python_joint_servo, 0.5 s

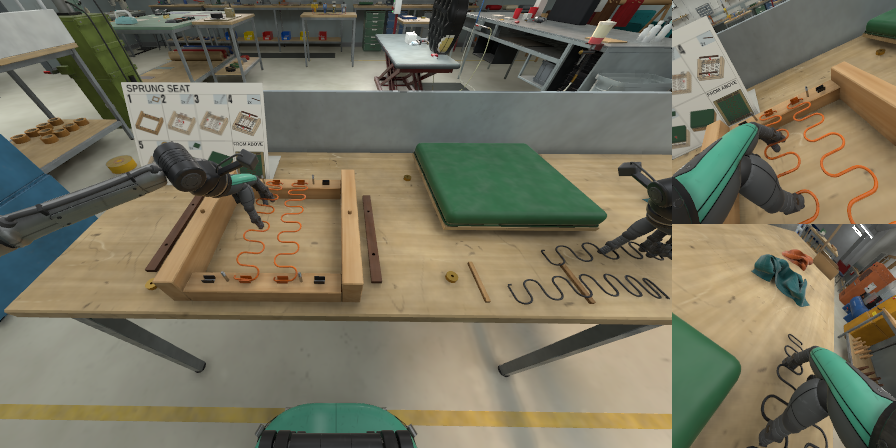R joints 55 71 -46 61 43 -77 80, 475 -699 29, -1 3 -100, 1 -100 -3, 96, tips 15 -9 124, 23 101 126, 6 103 126, -10 40 66, -21 39 59. L joints 75 60 -72 107 61 -57 56, 559 181 76, -5 -28 -96, -100 0 6, 76, tips 15 -4 125, 23 -100 126, 6 -89 125, -10 -43 56, -22 -42 51. Torso joints 216. Base. Head 0 38. Camera 154 0 465, 68 0 -73, 0 -100 0
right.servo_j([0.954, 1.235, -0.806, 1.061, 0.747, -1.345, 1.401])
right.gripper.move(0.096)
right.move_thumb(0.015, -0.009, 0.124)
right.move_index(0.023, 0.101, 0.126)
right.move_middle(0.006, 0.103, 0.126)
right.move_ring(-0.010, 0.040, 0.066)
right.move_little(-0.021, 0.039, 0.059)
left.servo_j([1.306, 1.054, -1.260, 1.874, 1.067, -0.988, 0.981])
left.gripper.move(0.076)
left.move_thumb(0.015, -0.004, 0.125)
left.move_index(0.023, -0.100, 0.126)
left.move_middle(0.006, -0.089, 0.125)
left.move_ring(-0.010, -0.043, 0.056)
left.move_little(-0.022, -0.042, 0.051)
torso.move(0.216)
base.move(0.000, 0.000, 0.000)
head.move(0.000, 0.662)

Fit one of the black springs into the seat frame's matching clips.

right.servo_j([0.954, 1.235, -0.806, 1.059, 0.749, -1.343, 1.399])
right.gripper.move(0.086)
right.move_thumb(0.015, -0.002, 0.125)
right.move_index(0.023, 0.103, 0.125)
right.move_middle(0.006, 0.097, 0.126)
right.move_ring(-0.010, 0.040, 0.065)
right.move_little(-0.022, 0.039, 0.059)
left.servo_j([1.305, 1.054, -1.261, 1.873, 1.067, -0.987, 0.980])
left.gripper.move(0.080)
left.move_thumb(0.014, 0.000, 0.125)
left.move_index(0.023, -0.103, 0.126)
left.move_middle(0.006, -0.092, 0.125)
